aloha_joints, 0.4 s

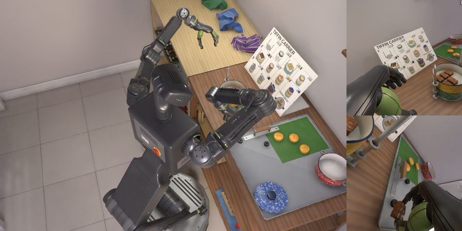R joints 116 11 -120 118 94 -98 135, 360 -121 915, -24 -25 -94, 73 -68 0, 20, tips 15 23 124, 15 71 125, 6 44 65, -10 41 58, -22 41 53. L joints 76 41 -33 58 97 -90 -20, 587 280 1069, -14 -44 -89, -77 62 -18, 60, tips 15 -9 125, 21 -85 125, 4 -84 125, -12 -85 122, -27 -87 109. Torso joints 369. Base. Camera -470 -662 2286, 38 47 -80, 74 -67 -4
[1.319, 0.723, -0.584, 1.006, 1.697, -1.574, -0.341, 0.63, 0.015, -0.009, 0.125, 0.021, -0.085, 0.125, 0.004, -0.084, 0.125, -0.012, -0.085, 0.122, -0.027, -0.087, 0.109, 2.031, 0.190, -2.094, 2.063, 1.634, -1.706, 2.355, 0.21, 0.015, 0.023, 0.124, 0.015, 0.071, 0.125, 0.006, 0.044, 0.065, -0.010, 0.041, 0.058, -0.022, 0.041, 0.053, 0.369, 0.000, 0.000, 0.000]

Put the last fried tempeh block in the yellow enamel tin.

[1.318, 0.723, -0.584, 1.009, 1.696, -1.573, -0.339, 0.63, 0.015, -0.009, 0.124, 0.021, -0.085, 0.125, 0.004, -0.085, 0.125, -0.012, -0.086, 0.122, -0.027, -0.086, 0.109, 2.077, 0.048, -1.974, 1.782, 1.678, -1.779, 2.088, 0.05, 0.016, 0.029, 0.123, 0.016, 0.065, 0.124, 0.006, 0.045, 0.064, -0.011, 0.042, 0.057, -0.021, 0.041, 0.052, 0.368, 0.000, 0.000, 0.000]
